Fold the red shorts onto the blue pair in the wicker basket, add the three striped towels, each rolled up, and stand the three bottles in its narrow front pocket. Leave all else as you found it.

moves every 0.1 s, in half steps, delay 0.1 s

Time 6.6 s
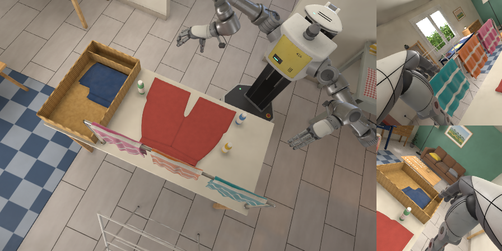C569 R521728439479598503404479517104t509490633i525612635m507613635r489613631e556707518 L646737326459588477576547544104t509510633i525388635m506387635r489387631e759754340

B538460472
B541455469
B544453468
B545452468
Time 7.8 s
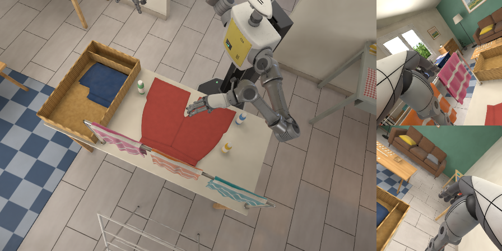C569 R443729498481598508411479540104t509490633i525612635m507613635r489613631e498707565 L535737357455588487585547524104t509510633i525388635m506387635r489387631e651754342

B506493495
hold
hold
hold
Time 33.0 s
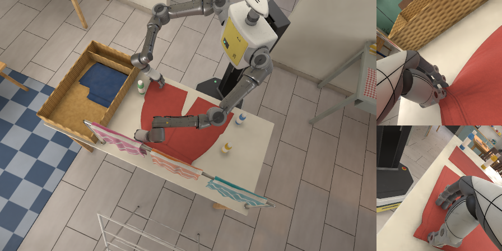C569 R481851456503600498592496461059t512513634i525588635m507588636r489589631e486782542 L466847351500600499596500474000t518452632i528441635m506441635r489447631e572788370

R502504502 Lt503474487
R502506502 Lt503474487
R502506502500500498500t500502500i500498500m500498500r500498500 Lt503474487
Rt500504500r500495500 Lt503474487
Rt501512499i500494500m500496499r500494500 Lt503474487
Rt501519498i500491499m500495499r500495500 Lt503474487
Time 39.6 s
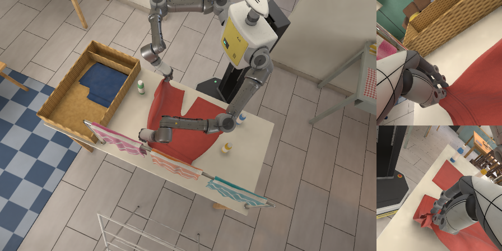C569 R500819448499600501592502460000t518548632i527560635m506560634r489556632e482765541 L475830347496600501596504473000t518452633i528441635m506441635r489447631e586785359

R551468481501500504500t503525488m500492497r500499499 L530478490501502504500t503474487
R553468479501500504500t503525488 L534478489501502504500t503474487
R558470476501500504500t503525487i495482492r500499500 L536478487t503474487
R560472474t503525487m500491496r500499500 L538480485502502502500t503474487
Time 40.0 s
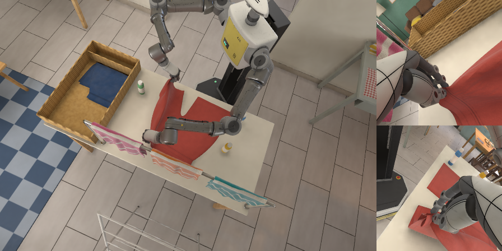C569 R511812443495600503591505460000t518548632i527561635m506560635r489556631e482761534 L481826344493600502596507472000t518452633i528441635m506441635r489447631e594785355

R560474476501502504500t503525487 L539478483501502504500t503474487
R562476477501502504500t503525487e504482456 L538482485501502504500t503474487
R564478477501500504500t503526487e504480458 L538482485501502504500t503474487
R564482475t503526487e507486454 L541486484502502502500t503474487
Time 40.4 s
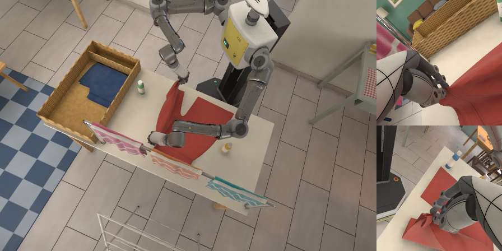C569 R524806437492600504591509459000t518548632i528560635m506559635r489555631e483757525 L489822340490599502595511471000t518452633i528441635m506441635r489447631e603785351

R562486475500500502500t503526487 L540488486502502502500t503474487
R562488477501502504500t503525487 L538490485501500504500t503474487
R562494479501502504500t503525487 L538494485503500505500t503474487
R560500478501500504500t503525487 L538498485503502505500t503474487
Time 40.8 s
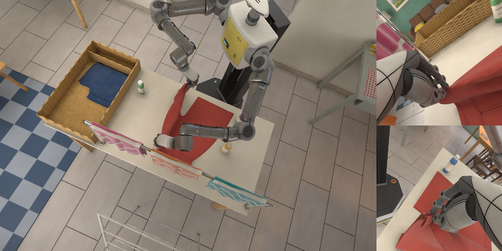C569 R538804431489599506590513459000t518548632i528560635m506559635r489555631e485754514 L498820336487599504595514471000t518452633i528441635m506441635r489447631e612785349

R560504478501500504500t503525487 L538500487501502504500t503474487
R560508478499500504500t503525487 L540502486501502504500t503474487
R562512477499500504500t503525487 L540506486501502504500t503474487
R562516477501500504500t503525487 L540508486501502504500t503474487
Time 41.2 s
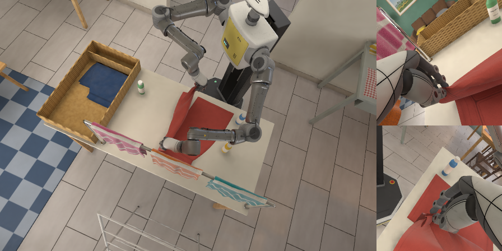C569 R551806426486599507590516459000t518548632i528560635m506559635r489555631e489754502 L506821333483598505594518469000t518452633i528441635m506441635r489447631e621786347

R562520479501500504500t503525487 L541510484503502507500t503474487
R562522479499502504500t503525487 L540512486503502507500t503474487
R560524478499502504500t503525487 L540512486501500504500t503474487
R558526478501500504500t503525487 L538514487501500504500t503474487
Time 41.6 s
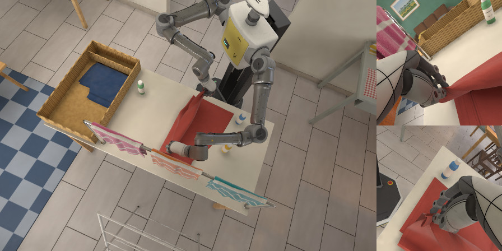C569 R564810420482598509589520458000t518548632i528560635m506559635r489555631e496755490 L515824329479597507592522469000t518452633i528441635m506441635r489447631e630787347

R553528479501500504500t503525487 L536516487501502504500t503474487e526502500
R553528481499500504500t503525487e535506452 L536516487501502504500t503474487m500509496
R549530483499502504500t503525487e535506456 L532514488503502507500t503474487i493518492
R545530484501502506500t503525487e536514459 L530516490503502507500t503474487
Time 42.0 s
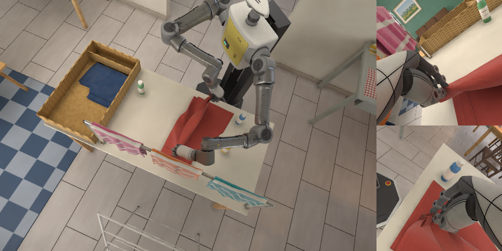C569 R576817415479597511588524459000t518548632i528560635m506559635r489555631e504757479 L522828326475596509591526468000t518452633i528441635m507441635r489447631e637789347

R543534484501500506500t503525487e540518457 L528520490501500506500t503474487i494519492
R542540486501500506500t503525487 L528522490501500506500t503474487
R540542486501500506500t503525487 L525524492503502507500t503474486
R538546487501500506500t503525487 L525528493503502507500t503474487m499510496
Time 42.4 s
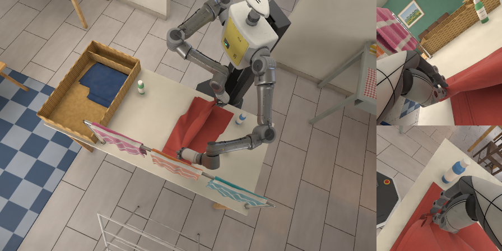C569 R585826411474596513586529459000t518548632i528560635m506559635r489555631e513761471 L528833323470595510589532468000t518452633i528441636m507441635r489447631e642792349

R536552487501502506500t503525487e544498462 L523530493503500507500t503474487
R534556489501502506500t503525487e546478460 L523534493503500507500t503474487r500501500
R532558488501500506500t503525487e545494466 L521534493501502506500t503473487m499510495
R530558490501500506500t503525487e544522472 L519536495501500506500t503473486
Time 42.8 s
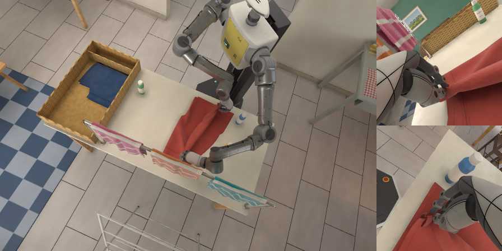C569 R592838407469594516584535459000t518548632i528560635m506559635r489555631e523760462 L533840321465593513587537468000t518452633i529442636m507441636r489447631e644797352

R523548493501500504500t503525487 L515530496501500504500t503473486
R515536496t503525487e524536489 L510520499502500502500t503473486
R508518501500500502500t503525487e510526497 L504506501500500502500t503473486
R501504504t503525487 L502500502t503473486
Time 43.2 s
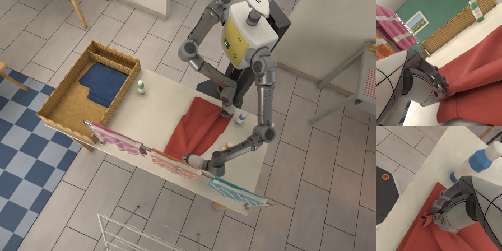C569 R597848405467593517583538459000t518548632i528560635m506559635r489555631e528766460 L536846320462591514586540468000t518452633i529442636m507441636r489448631e645800353

Rt503525487 L502496502500500500500t503473486
R502498502498500500500t503525487 Lt503473486
Rt503525487 Lt503473486
Rt503525487 Lt503473486
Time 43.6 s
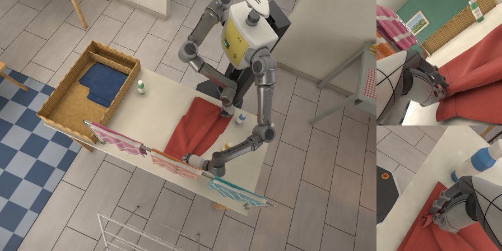C569 R597848406466593517583538459000t518548632i528560635m506559635r489555631e528766460 L536846319462591514586541468000t518452633i529442636m507441636r489448631e645800353

Rt503525487 Lt503473486
Rt503525487 Lt503473486
Rt503525487 L500496502t503473486
Rt503525487 Lt503473486
Rt503525487 L500498502t503473486
Rt503525487 Lt503473486
Rt503525487 Lt503473486
Rt503525487 Lt503473486
Rt503525487 L502496502t503473486
R502500502t503525487 L506498501t503473486
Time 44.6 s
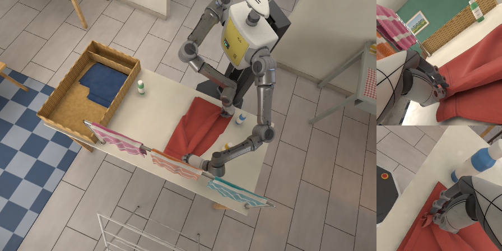C569 R597848406466593517583538459000t518548632i528560635m506559635r489555631e528766460 L535846319462591514586541468000t518452633i529442636m507441636r489448631e645800353

R506500503t503525487 L514500498t503473486
R508500503t503525487 L521502495t503473486
R508500501t503525487 L523504493t503473486
R508500501t503525487e506518501 L521504493t503473486
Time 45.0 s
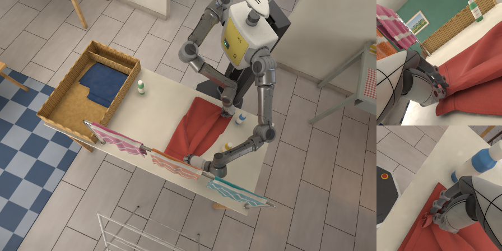C569 R598848405466593517583538459000t518548632i528560635m506559635r489555631e529766459 L539847318462591514586541468000t518452633i529442636m507441636r489448631e647800353

R508500503t503525487e504522503 L519502493t503473486
R506500503t503525487 L515502496t503473486i492519492
Rt503525487 L510502499t503473486
Rt503525487 Lt503473486i495521491
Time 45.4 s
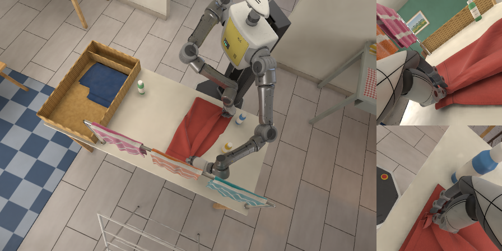C569 R599848405466593517583538459000t518548632i528560635m506559635r489555631e529769460 L542848316462591514586541468000t518452633i519438637m507442635r489448631e648800354

R502498502t503525487 Lt503473486i502524490
Rt503525487 Lt503473486
R502498502t503525487 L502496502t503473486
Rt503525487 Lt503473486m499510495
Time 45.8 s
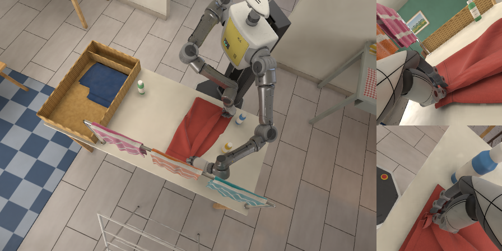C569 R599848405466593517583538459000t518548632i528560635m506559635r489555631e529769460 L542848316462591514586541468000t518452633i527440637m507442635r489448631e648800354

Rt502522489i494485493m500493496r500501500 L502498502t502476488i495519491m499508496r500499500
Rt500509496i496493497m500498498r500505500 Lt500490495i496510495m500502498r500494500
Rt498494501i497501500m500504500r500509500 Lt498506500i498499498m500496499r500489501
Rt498488502i498505500m500506501r500509500 Lt498512502i497495499m500494500r500489500
Rt498487502i498505500r500506500 Lt498513502i498495500m500494501r500492500
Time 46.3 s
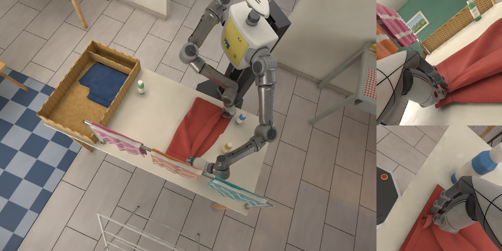C569 R599848405466593517583538459000t518545633i526561635m506562634r489561631e529769459 L542848316462591514586541468000t518455633i526439635m506439634r489440632e648800354

Li499495500
Rt500498500i500501500 Lt500503500i500499500m500499500
hold
Rt500498500i500503500m500503500r500504500 Lt500502500i500497500m500497500r500497500
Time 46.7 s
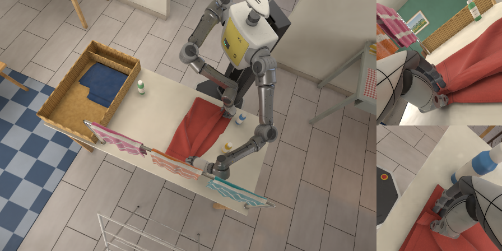C569 R599848405466593517583538459014t516535634i525566635m506565635r489565631e529769459 L542848316462591514586541468014t516465634i525435635m506434635r489434632e648800354

Rt499494500i500507500m500507500r500507500 Lt499506500i500493500m500493500r500493500
Ri500506500
hold
hold
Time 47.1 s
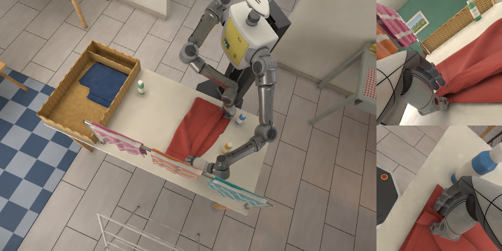C569 R599848405466593517583538459026t515530634i525572635m506572636r489572631e529769460 L542848316462591514586541468027t515470634i525428635m506428635r489427632e648800354

hold
Rt499497500i500503500m500503500r500503500 Lt500503500i500497500m500497500r500497500
hold
Li500498500m500498500r500498500
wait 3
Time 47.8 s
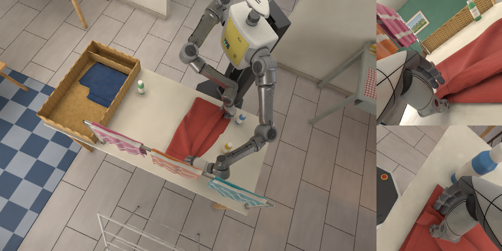C569 R599848405466593517583538459032t515527634i525575635m506575636r489575631e529769460 L542848316462591514586541468032t515473634i525425635m506425635r489424632e648800354

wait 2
R504484503500502498500 L506484501
R504468501499502496500 L510470499498502498500
R504456503497500495500e490468501 L512454500497500495500
R504452503497500493500e490452499 L510442499497498493500
R498456502495502493500e485460504 L508436503499494492500
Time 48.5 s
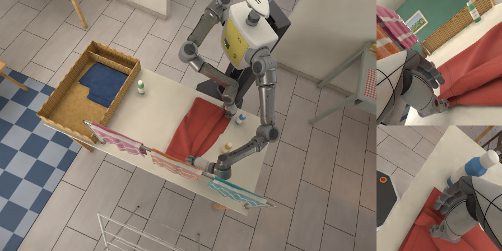C569 R600841405469594516584535458032t515527634i525575635m506575636r489575631e527762460 L544841316464593513587538468032t515473634i525425635m506425635r489424632e652795352

R492466501495504491500e483460506 L503436507497492490500
R484470500495506491500e478458511 L500438512497490490500
R478470499495506491500e476474515 L502438514497490490500
R472472496495504491500 L503436519497490490500
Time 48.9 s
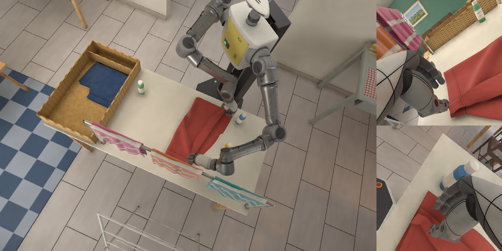C569 R598834404476596513584528454032t515527634i525575635m506575636r489575631e522754463 L545828317471595509591530473032t515473634i525425635m506425635r489424632e657783348

R468478497497504492500 L505438521497490490500
R462480495497506492500 L505438523497490492500
R456482494495506491500 L507440525497490492500
R448486495495504493500 L506438529497490490500e511444493
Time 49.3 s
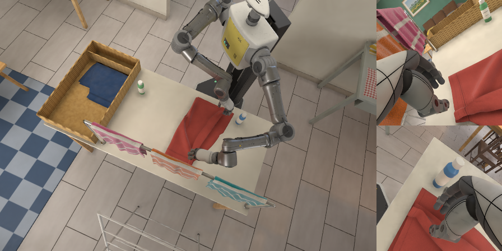C569 R590829403483598511584521450032t515527634i525575635m506575636r489575631e514754469 L546815321478597505595523480032t515473634i525425635m506425635r489424632e661772347

R446490494495504493500 L506440531497490490500e509446495
R454492495497504493500 L504450527499492492500e503460496
R466496497497504495500 L503464521499496494500e500476498
R482500499 L502482512e494488497
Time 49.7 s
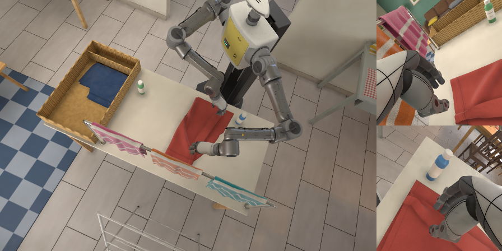C569 R579827401488599508583514447032t515527634i525575635m506575636r489575631e508755475 L548804326485599502598515486032t515473634i525425635m506425635r489424632e663762346

R494500501500500500500 Le498502500
R500498502
L502496502
hold
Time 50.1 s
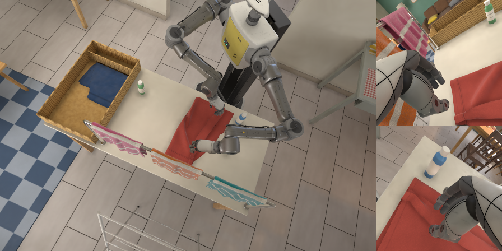C569 R578828400489599508583514446032t515527634i525575635m506575636r489575631e508755475 L548802327486599502598514486032t515473634i525425635m506425635r489424632e663761346

hold
hold
R499496504 L502498502
hold
hold
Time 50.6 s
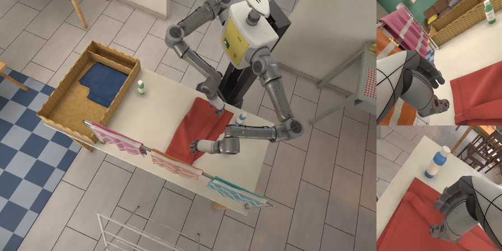C569 R578827401489599508583514446032t515527634i525575635m506575636r489575631e507755475 L548802327486599502598514486032t515473634i525425635m506425635r489424632e663761346

hold
R496502497497498495500t499497500i500503500m500503500r500503500 L500512512499502496500t499504500i500497500m500497500r500497500
R493506491495498491500t499493500i500507500m500506500r500507500 L499528522497504490500t499507500i500493500m500493500r500493500
R488508486492496487500t498490500i500510500m500509500r500510500 L497544532496506483500t498510500i500490500m500490500r500490500
R484512482490494484500m500508500r500508500 L497558538495508479500
